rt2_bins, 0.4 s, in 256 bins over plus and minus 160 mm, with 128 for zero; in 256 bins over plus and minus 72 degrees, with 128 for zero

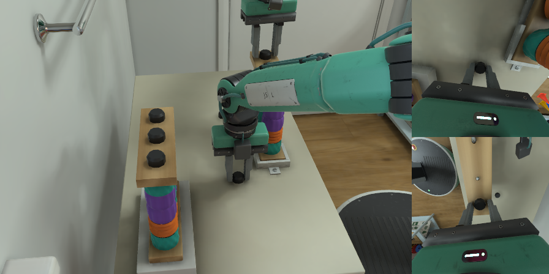R 548 5 217, 0 0 -100, 98 22 0, 35. L 609 206 16, 0 0 -100, -99 -13 0, 27. Base. Camera 645 881 616, 4 -80 -59, -100 -4 -2

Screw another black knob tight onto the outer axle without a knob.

0 128 128 128 128 128 213 174 128 128 128 128 128 128 255 128 128 128
